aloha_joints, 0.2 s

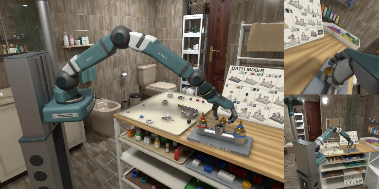R joints 15 51 74 15 26, 772 -164 970, 16 23 -96, 81 -58 0, 37, tips 15 21 125, 24 73 126, 6 73 126. Torso joints 671. Base. Camera 358 -923 1359, 6 95 -31, 100 -8 -4
[0.265, 0.889, 1.293, 0.266, 0.449, 0.39, 0.015, 0.021, 0.125, 0.024, 0.073, 0.126, 0.006, 0.073, 0.126, 0.671, 0.000, 0.000, 0.000]

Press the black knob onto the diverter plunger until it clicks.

[0.257, 0.833, 1.319, 0.297, 0.411, 0.28, 0.016, 0.030, 0.123, 0.024, 0.069, 0.125, 0.006, 0.069, 0.124, 0.671, 0.000, 0.000, 0.000]
